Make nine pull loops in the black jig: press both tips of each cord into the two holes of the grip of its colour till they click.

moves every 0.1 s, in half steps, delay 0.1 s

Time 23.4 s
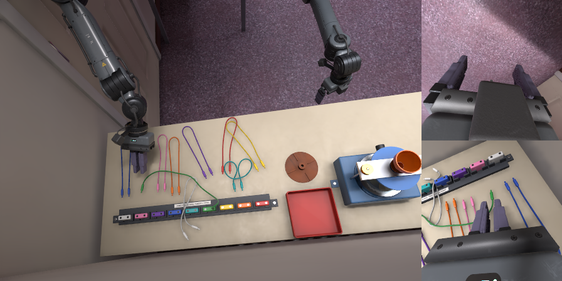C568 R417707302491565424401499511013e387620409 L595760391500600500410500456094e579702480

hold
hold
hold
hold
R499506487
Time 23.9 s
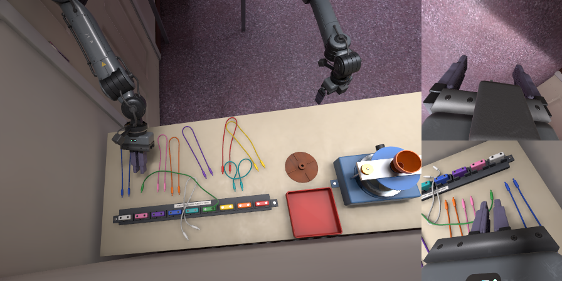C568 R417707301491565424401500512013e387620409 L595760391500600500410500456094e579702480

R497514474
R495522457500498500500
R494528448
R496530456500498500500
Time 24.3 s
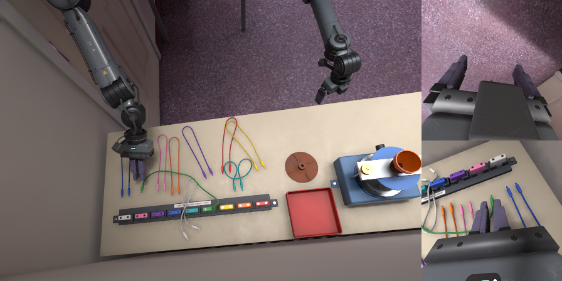C568 R416712292492565424401500511013e391622401 L595760391500600500410500456094e579702480

R498528471
R498522488
R499514498
hold
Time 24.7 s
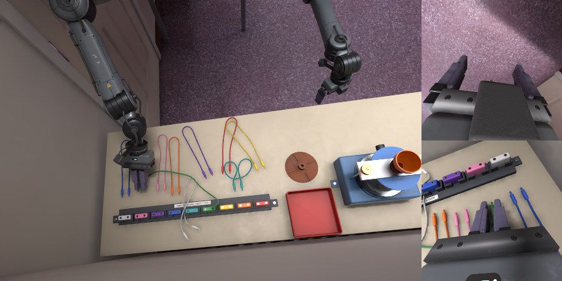C568 R416716289492565424401500510014e394624396 L595760391500600500410500456094e579702480

hold
R500502500500500500486
hold
hold
hold
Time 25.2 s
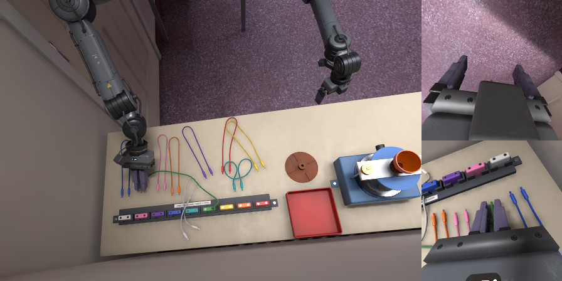C568 R416716289492564424401500510007e394624396 L595760391500600500410500456094e579702480

hold
hold
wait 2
R501492502499506494500
R507480501500512484500
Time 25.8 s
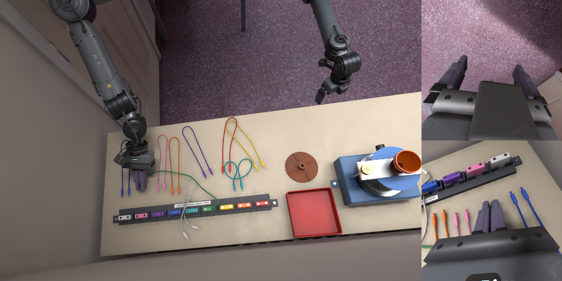C568 R416716289492564424401502512007e393624397 L595760391500600500410500456094e579702480

R523464496500528463500
R539452492499546444500
R556456490500558429500
R569464489500566418500
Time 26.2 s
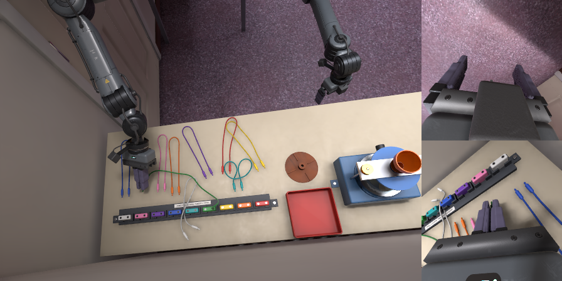C568 R422708288494566425412532536007e393622397 L595760391500600500410500456094e579702480

R576478488501572415500
R578488489502574417500
R577492487502576417500
R577494487504576416500e531502458
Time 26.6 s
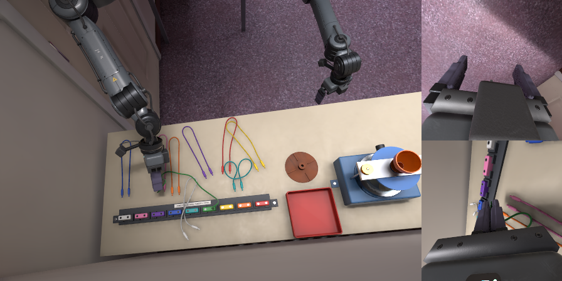C568 R439703286498570428476569568007e398623390 L595760391500600500410500456094e579702480

R576496488505576417500e536500457
R576494488506578419500
R576496488508580420500
R575498486509580422500
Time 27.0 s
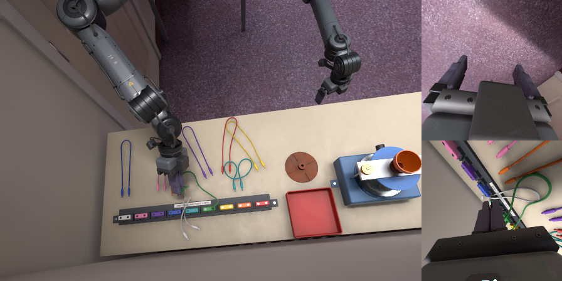C568 R458702283501573432566550556007e406624381 L595760391500600500410500456094e579702480

R566506479508576427500
R557512471508568436500
R538518465505552451500
R521520463503534469500
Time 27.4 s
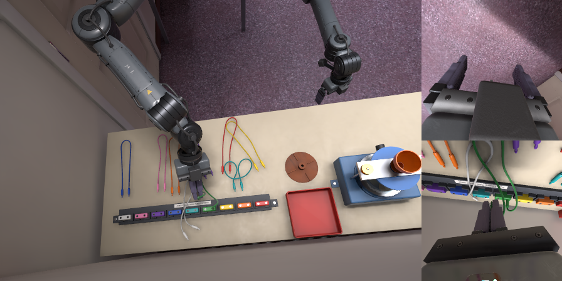C568 R469704278504576435598511519007e416629373 L595760391500600500410500456094e579702480

R508516473502518483500
R501510486501508493500
R499504494
hold
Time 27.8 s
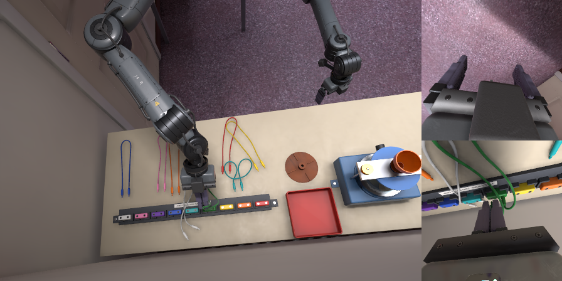C568 R471707273504577436600500506007e419631371 L595760391500600500410500456094e579702480

R500500500
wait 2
R501502502
R501506502e503492496
R501510502e503494496
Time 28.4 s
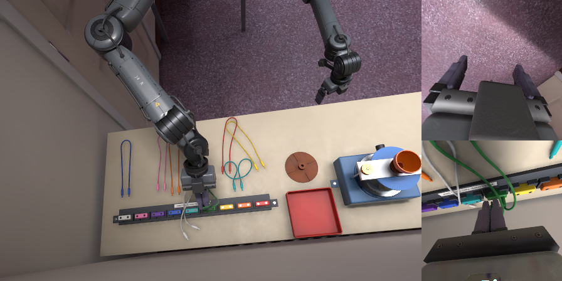C568 R471708273504577436600500506007e419630370 L595760391500600500410500456094e579702480

R500510500e500502500
R499514503
R499518503
R498522505
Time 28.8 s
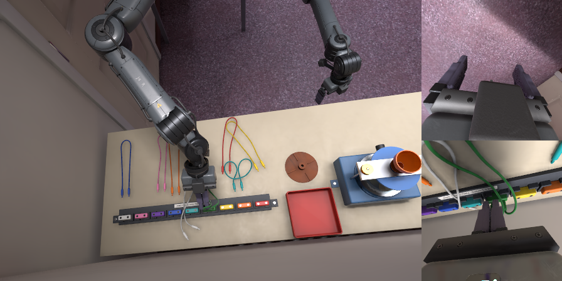C568 R471710273504576435600500506007e419631370 L595760391500600500410500456094e579703480

R499526507
hold
hold
hold
R498512505
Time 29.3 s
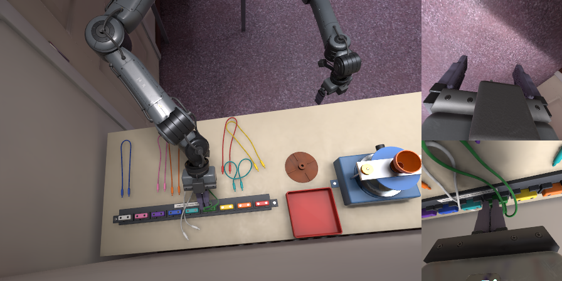C568 R471711273504575434600500506006e419631371 L595760390500600500410500456094e579703480

R498506501505498502510
R498504501503500501507
hold
hold
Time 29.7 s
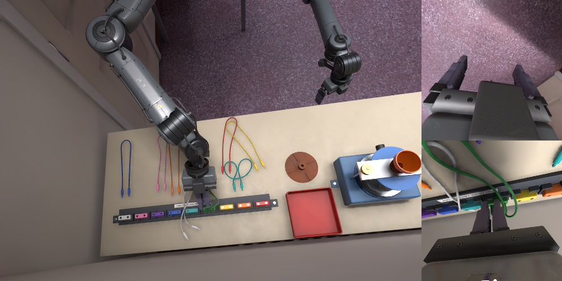C568 R471711273504576435600500506016e420631370 L595760391500600500410500456094e579703480

R500498500501498502500
R500494504
R498488513500494504500
R489476526502478515500
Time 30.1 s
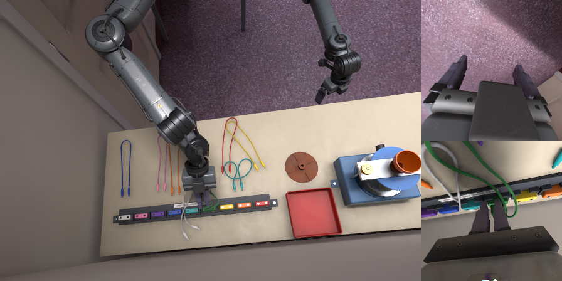C568 R471710274504576435600502509013e419630371 L595760391500600500410500456094e579703480

R478466535502462529500
R466460534502442545500
R461462528501426556500
R460470511499416560500
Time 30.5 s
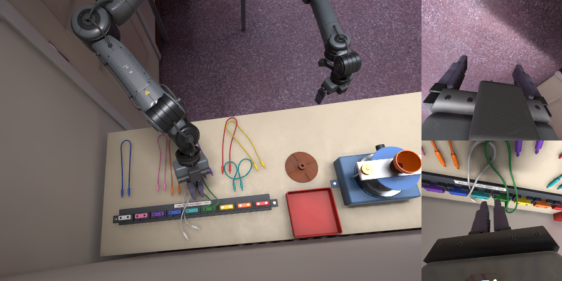C568 R464702282506579438582531547013e410625377 L595760391500600500410500456094e579703480

R463480491495410562500
R468486474492408559500e494486506
R470490466491408558500e501482497
R473490463486408558500
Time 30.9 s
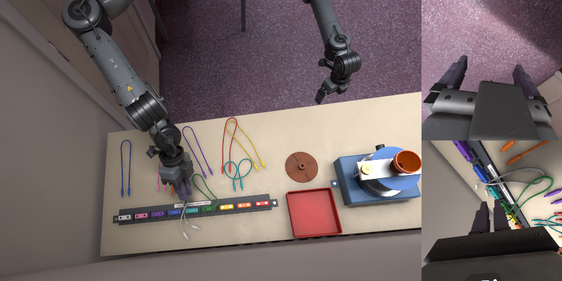C568 R456698276513579440504560580013e408621378 L595760391500600500410500456094e579702480

R477492462484408559500
R481492465484408559500
R482490464482408558500
R482492467481408556500
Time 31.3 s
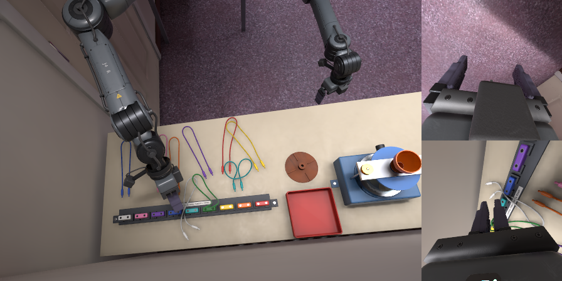C568 R452696268520579442430553548013e411620376 L595760391500600500410500456094e579702480

R485494469478408555500
R486498474473410554500
R488504479471410550500e511490491
R488512486466412542500
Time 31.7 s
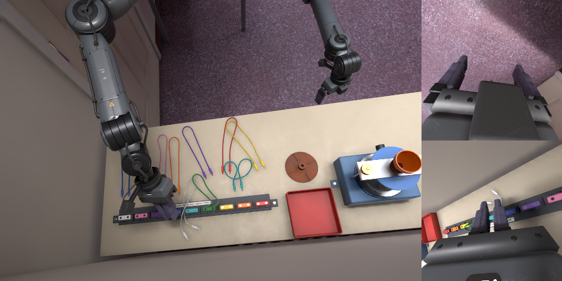C568 R449696263528577443404526489013e414619374 L595760391500600500410500456094e579702480

R491520491463418532500
R490522499470438524500
R496514500478460514500
R498506501489480506500
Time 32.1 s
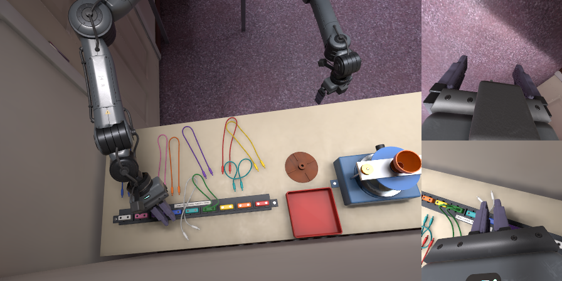C568 R447699262542570443418501442013e414621374 L595760391500600500410500456094e579702480

hold
R500502500
R500502500
R502502499
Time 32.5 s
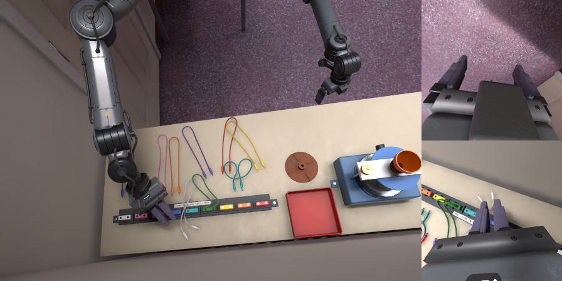C568 R447700262543570443420500440013e414621374 L595760391500600500410500456094e579702480

R505508493
R510516485
R519530473
R528544464
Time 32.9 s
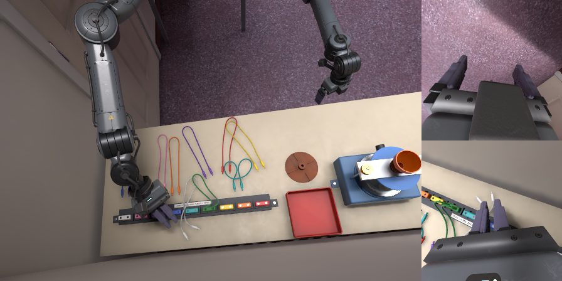C568 R450705258543570443420500440013e419624370 L595760391500600500410500456094e579702480

R531548460
R526546465
R517540477
R508530489
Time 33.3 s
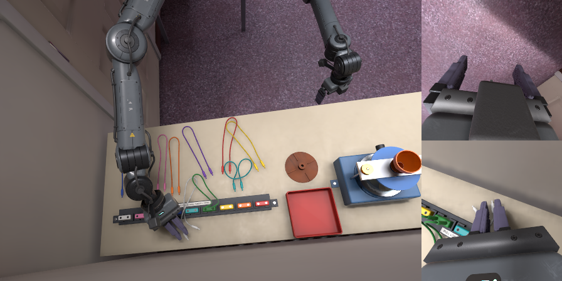C568 R455714252543570443420500440013e433634364 L595760391500600500410500456094e579702480

R502520495498500501500
R501512497
hold
hold
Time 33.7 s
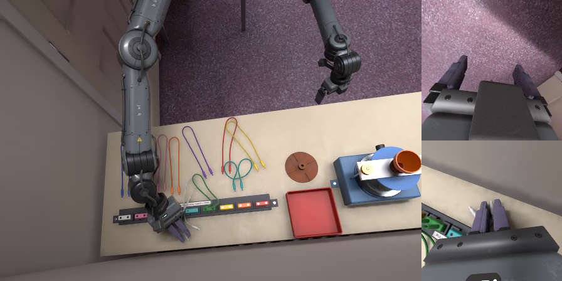C568 R456716251543570443420500440014e436637363 L595760391500600500410500456094e579702480

R502502499500500500486
hold
hold
hold
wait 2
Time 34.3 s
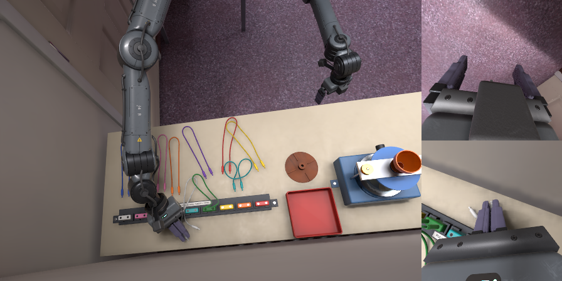C568 R456716251543570443420500440006e436638363 L595760391500600500410500456094e579702480

hold
hold
R499492503503506496500
R497478504508516489500
R488454507515536478500
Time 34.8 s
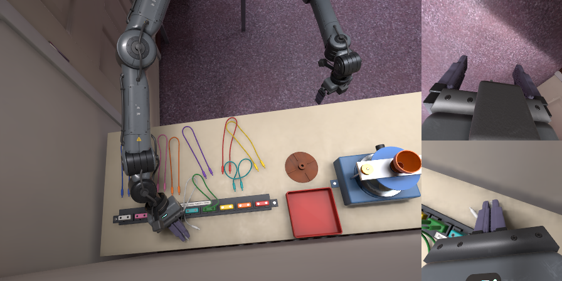C568 R456714251542570442417505444006e433635364 L595760391500600500410500456094e579702480

R477436513525554466500
R466428521529568454500
R461436528533578448500
R458454532533582443500
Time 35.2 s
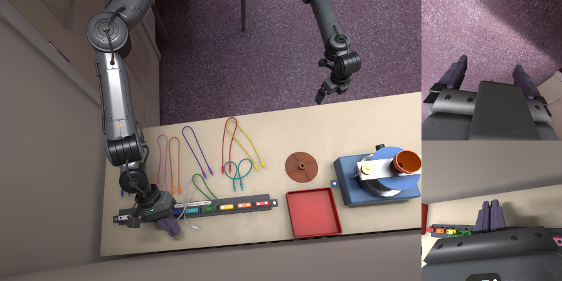C568 R449700256535570437409540494006e417626371 L595760391500600500410500456094e579702480

R456472531530584442500e447486541
R452488533527584442500
R450494534526586440500
R446496534523586439500
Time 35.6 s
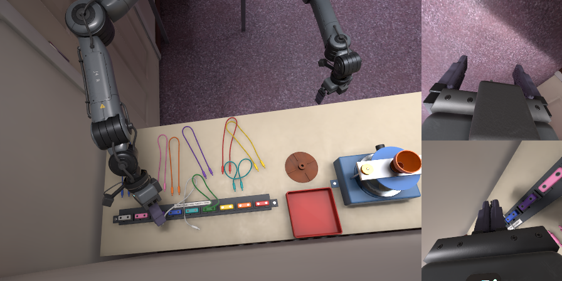C568 R437696264523571433460570560006e407625380 L595760391500600500410500456094e579702480

R447494532519586439500
R447496532517586436500
R448496533514586435500
R445496533513584436500
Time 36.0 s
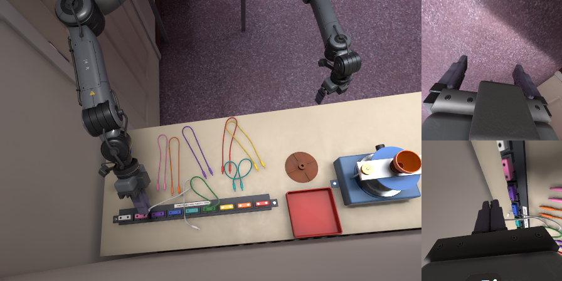C568 R426695270513571430528565571007e399624388 L595760391500600500410500456094e579702480

R444498531511584437500
R443506525506586437500
R446520514505584438500
R456538495502578442500
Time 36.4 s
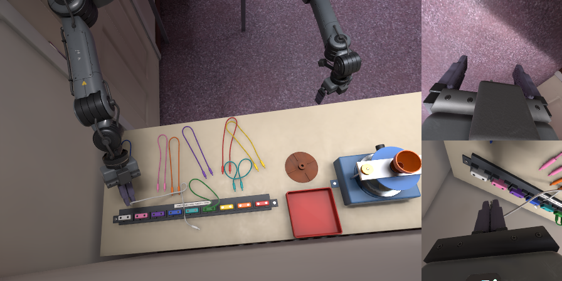C568 R414696276502571430588532535007e395622394 L595760391500600500410500456094e579702480

R464546476500570450500
R481542465499552462500
R491534464497534474500e530516463
R498522476499520487500
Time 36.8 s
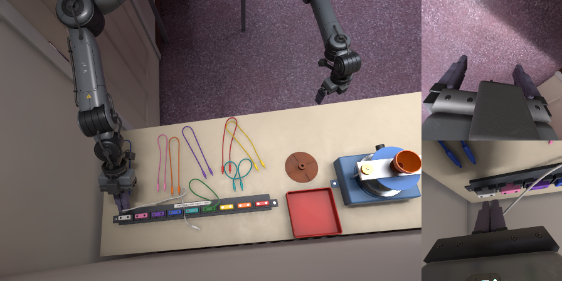C568 R409706269495572431600502495007e401627386 L595760391500600500410500456094e579702480

R499508487500508496500
R498506496
R499502498500500500500
R500500500
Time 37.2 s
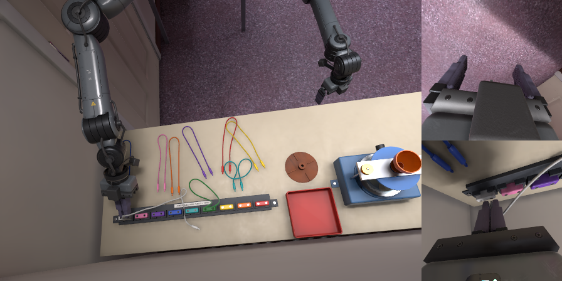C568 R409707267494572431600500492007e403627384 L595760391500600500410500456094e579703480

hold
hold
R500502500
R502506499
R503510501
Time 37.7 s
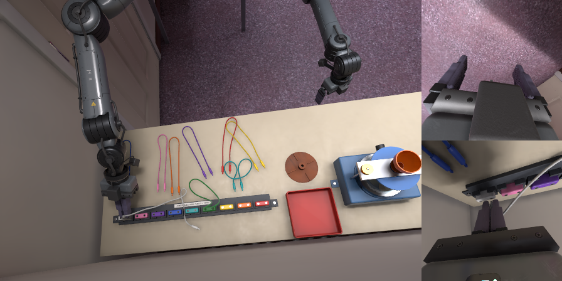C568 R409708267494572431600500492007e403628384 L595760391500600500410500456094e579703480

R501512502
R499514503
R499518503
R500522504
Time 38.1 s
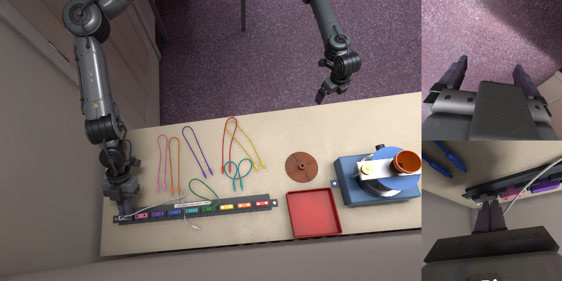C568 R409710267494571430600500492007e403628384 L595760391500600500410500456094e579703480

R502526508
hold
R502520508
hold
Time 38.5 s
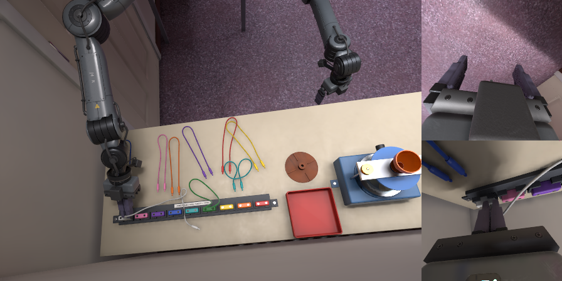C568 R409710267494570429600500491007e403629384 L594760390500600500410500456094e579703480

hold
R500512504
R498506501504500500510
R498504501504500500507
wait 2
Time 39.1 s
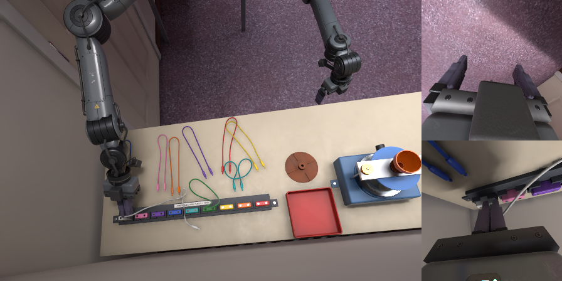C568 R409711267494572430600500492016e404629384 L595760391500600500410500456094e579703480

R502498499
R503494505501498502500
R503488514500494504500
R505478525503480514500
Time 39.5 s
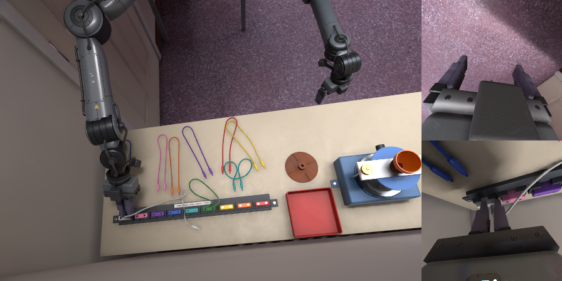C568 R409710269495572431600502494014e402628385 L595760391500600500410500456094e579703480

R508470535506464524500
R514466538510446538500
R520466537511428549500
R525470525509418554500
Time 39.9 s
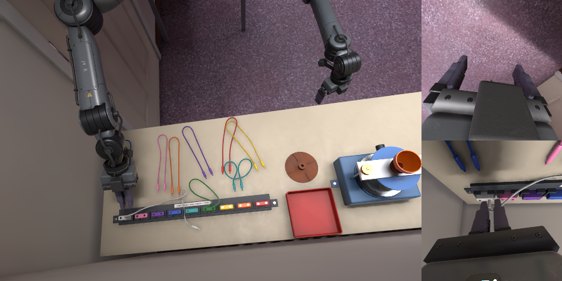C568 R412703276500575434594523526014e397623391 L595760391500600500410500456094e579703480

R527478508505414554500
R529484491499410553500
R530490479496408550500
R533492473492408548500
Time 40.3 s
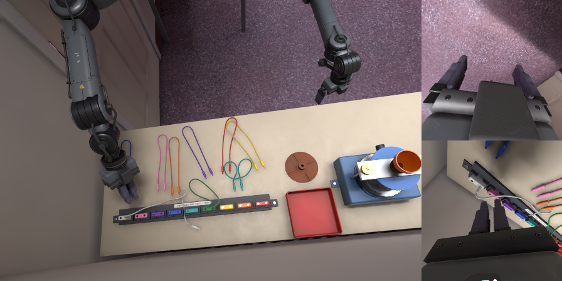C568 R417699277511578439543552574014e398623389 L595760391500600500410500456094e579703480

R535494472489408547500
R536494471486406549500e533496461
R539492472483406548500e538492456
R542490472479408546500e539494463
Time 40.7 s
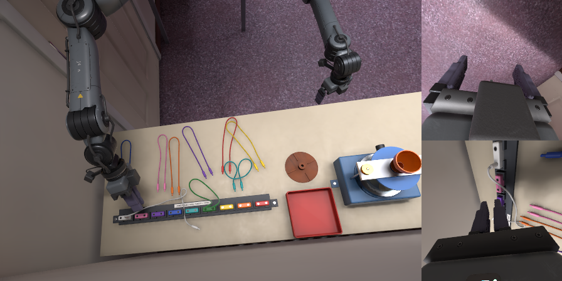C568 R426697270526579445458560568014e405623381 L595760391500600500410500456094e579702480

R542494477479408544500e541494459
R543494479476406543500e547492460
R545494478474406540500e554488457
R547496481471408539500e554492461
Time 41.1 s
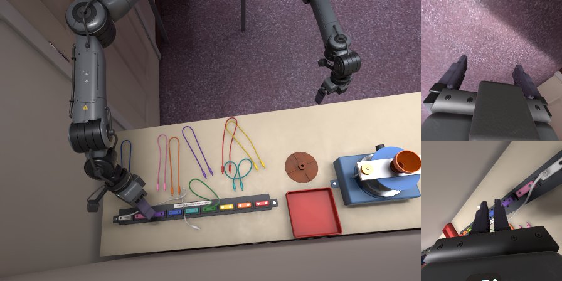C568 R435696265535580452414548517014e416621372 L595760391500600500410500456094e579703480

R546496484469408535500e555492463
R543506490465406528500
R540508494461406520500
R532514500462416510500
